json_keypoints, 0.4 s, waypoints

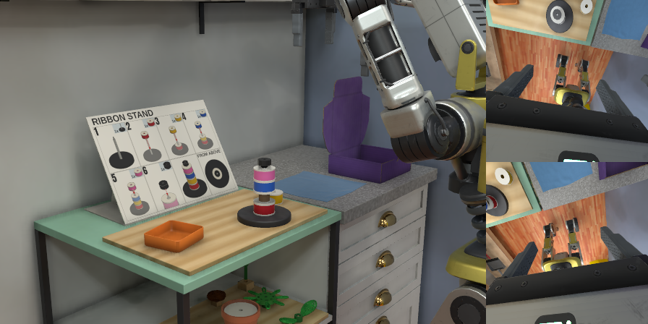R 378 -141 1245, 0 0 -100, 0 -100 0, 110. L 377 145 1336, 0 0 -100, 0 -100 0, 110. Base. Camera -512 1303 1412, 67 -69 -25, -72 -70 0
{"right": {"points": [378.0, -141.0, 1364.7, 378.1, -75.9, 1244.7, 378.1, -205.9, 1244.6]}, "left": {"points": [377.3, 145.1, 1456.4, 377.5, 79.9, 1336.5, 377.4, 209.9, 1336.3]}, "base": [0.0, 0.0, 0.000]}

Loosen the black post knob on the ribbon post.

{"right": {"points": [378.0, -141.5, 1365.0, 378.0, -76.4, 1245.0, 378.0, -206.4, 1245.0]}, "left": {"points": [429.4, 176.1, 1329.9, 420.2, 111.9, 1209.9, 438.3, 240.6, 1210.0]}, "base": [0.4, 0.0, -0.001]}
